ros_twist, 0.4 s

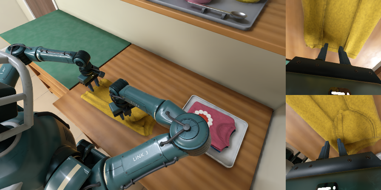R 351 -140 856, 1 0 -100, 87 -50 1, 26. L 431 129 829, 1 0 -100, -100 7 -1, 34. Base. Camera 94 -387 1492, 51 30 -81, 49 -87 -1

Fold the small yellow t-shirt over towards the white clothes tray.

right_twist: {linear: {x: -0.003, y: 0.002, z: 0.057}, angular: {x: 0.01, y: 0.01, z: 0.10}}
right_gripper: {position: 0.029}
left_twist: {linear: {x: -0.023, y: 0.002, z: 0.085}, angular: {x: 0.00, y: 0.00, z: 0.00}}
left_gripper: {position: 0.034}
cmd_vel: {linear: {x: 0.000, y: 0.000}, angular: {z: 0.000}}
